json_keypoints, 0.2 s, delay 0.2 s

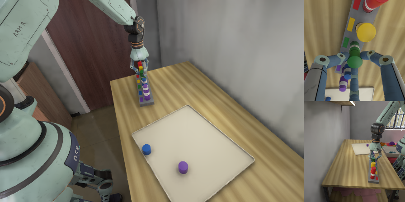R 459 355 115, 0 1 -100, 94 -35 -1, 27, tips 0 -21 146, 19 11 146, -19 11 146. Base. Camera 328 -394 551, 16 74 -66, 95 -30 -11
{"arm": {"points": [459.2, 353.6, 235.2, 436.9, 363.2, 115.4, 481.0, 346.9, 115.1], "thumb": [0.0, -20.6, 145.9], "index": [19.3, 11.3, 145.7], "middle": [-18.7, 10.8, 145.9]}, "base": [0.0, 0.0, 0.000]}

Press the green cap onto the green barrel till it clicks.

{"arm": {"points": [459.1, 353.6, 217.9, 444.1, 360.6, 98.0, 473.8, 349.7, 97.8], "thumb": [0.0, -4.1, 138.4], "index": [-1.2, -1.8, 133.7], "middle": [3.3, -1.2, 132.9]}, "base": [0.1, 0.1, 0.000]}
